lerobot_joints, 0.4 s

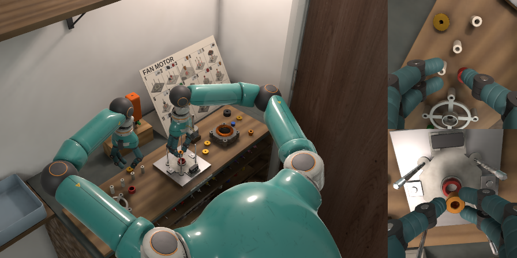R joints 114 54 -66 98 98 -97 -29, 509 -85 94, -1 3 -100, -17 98 3, 12, tips 0 -14 145, 12 15 146, -12 15 146. L joints 123 54 -78 90 -79 93 -75, 549 106 103, 2 3 -100, -75 -66 -3, 18, tips 0 18 145, 12 -17 147, -12 -17 146. Torso joints 369. Base. Camera -371 440 1046, 64 -42 -64, -56 -83 -1
{"right_j1.pos": 114.4, "right_j2.pos": 53.7, "right_j3.pos": -66.3, "right_j4.pos": 98.4, "right_j5.pos": 97.5, "right_j6.pos": -96.6, "right_j7.pos": -28.7, "right_grip.pos": 10, "right_thumb_x.pos": 0.0, "right_thumb_y.pos": -14.4, "right_thumb_z.pos": 145.5, "right_index_x.pos": 11.5, "right_index_y.pos": 14.7, "right_index_z.pos": 146.2, "right_middle_x.pos": -11.5, "right_middle_y.pos": 15.4, "right_middle_z.pos": 146.4, "left_j1.pos": 123.1, "left_j2.pos": 54.1, "left_j3.pos": -78.3, "left_j4.pos": 89.7, "left_j5.pos": -79.4, "left_j6.pos": 93.0, "left_j7.pos": -75.3, "left_grip.pos": 15, "left_thumb_x.pos": 0.0, "left_thumb_y.pos": 18.3, "left_thumb_z.pos": 145.1, "left_index_x.pos": 11.5, "left_index_y.pos": -17.3, "left_index_z.pos": 146.6, "left_middle_x.pos": -11.5, "left_middle_y.pos": -17.1, "left_middle_z.pos": 146.4, "t1.pos": 368.7, "forward.pos": 0.0, "left.pos": 0.0, "turn_left.pos": 0.0}

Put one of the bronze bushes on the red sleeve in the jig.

{"right_j1.pos": 112.0, "right_j2.pos": 54.4, "right_j3.pos": -66.8, "right_j4.pos": 100.7, "right_j5.pos": 95.2, "right_j6.pos": -94.5, "right_j7.pos": -28.0, "right_grip.pos": 0, "right_thumb_x.pos": 0.0, "right_thumb_y.pos": -5.0, "right_thumb_z.pos": 142.0, "right_index_x.pos": 11.5, "right_index_y.pos": 7.6, "right_index_z.pos": 143.8, "right_middle_x.pos": -11.5, "right_middle_y.pos": 8.3, "right_middle_z.pos": 144.2, "left_j1.pos": 123.1, "left_j2.pos": 54.1, "left_j3.pos": -78.3, "left_j4.pos": 89.8, "left_j5.pos": -79.4, "left_j6.pos": 93.0, "left_j7.pos": -75.3, "left_grip.pos": 15, "left_thumb_x.pos": 0.0, "left_thumb_y.pos": 18.6, "left_thumb_z.pos": 145.2, "left_index_x.pos": 11.5, "left_index_y.pos": -17.0, "left_index_z.pos": 146.2, "left_middle_x.pos": -11.5, "left_middle_y.pos": -17.4, "left_middle_z.pos": 146.5, "t1.pos": 368.6, "forward.pos": 0.0, "left.pos": 0.0, "turn_left.pos": 0.0}
